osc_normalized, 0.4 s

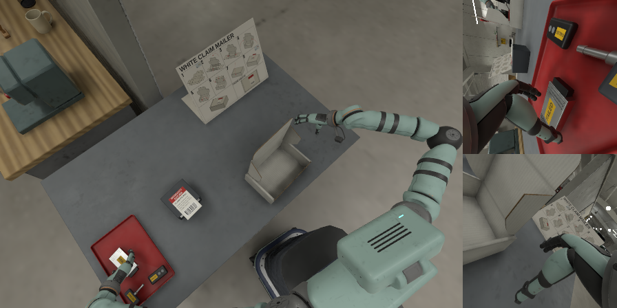R 561 -260 928, 14 9 -99, 83 53 16, 81, tips 13 -11 103, 18 89 104, 4 90 105. L 504 640 833, 54 18 -82, -33 95 -1, 75, tips 13 5 104, 18 -83 105, 3 -83 105. Base. Camera 316 273 1887, 30 -20 -93, -53 -85 0

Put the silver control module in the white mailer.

[0.000, 0.000, 0.000, 0.000, 0.000, 0.000, -1.00, 0.000, 0.000, 0.000, 0.000, 0.000, 0.000, 0.000, 0.000, 0.000, -0.001, 0.000, -0.079, 0.000, 0.000, 0.000, -0.85, 0.000, 0.000, 0.000, 0.000, 0.000, 0.000, 0.000, 0.000, 0.000, 0.000, 0.000, 0.000]
